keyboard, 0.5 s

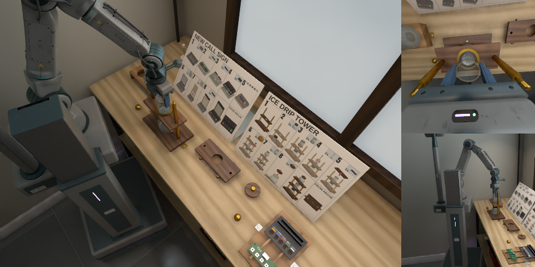R -156 888 725, 2 100 1, 63 0 -77, 53. Base. Camera 1095, -1 84 54, 100 1 0

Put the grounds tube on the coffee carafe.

> r1 z17
